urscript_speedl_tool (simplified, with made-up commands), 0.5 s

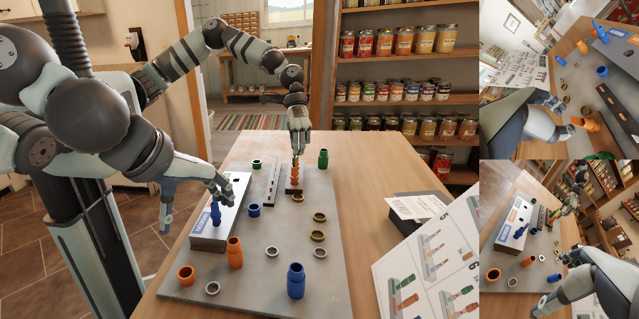R -86 243 319, -1 100 0, 74 0 67, 81, tips 13 -10 103, 18 89 104, 3 90 105, -11 90 102. L 132 317 669, 0 100 -1, -8 1 100, 26, tips 12 -20 104, 20 -59 105, 6 -59 105, -8 -34 55. Base. Camera 460, -3 45 89, 100 8 0

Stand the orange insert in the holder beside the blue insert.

right: speedl(in_tool([0.000, 0.000, 0.000, 0.00, 0.00, 0.00]), a=5)
right: rq_move(0)
right: set_thumb([0.000, 0.000, 0.000])
right: set_index([0.000, 0.000, 0.000])
right: set_middle([0.000, 0.000, 0.000])
right: set_ring([0.000, 0.000, 0.000])
left: speedl(in_tool([0.005, 0.001, 0.073, -0.02, 0.01, 0.02]), a=5)
left: rq_move(171)
left: set_thumb([0.000, 0.000, 0.000])
left: set_index([0.000, 0.000, 0.000])
left: set_middle([0.000, 0.000, 0.000])
left: set_ring([0.000, 0.000, 0.000])
set_base([0.000, 0.000, 0.000])
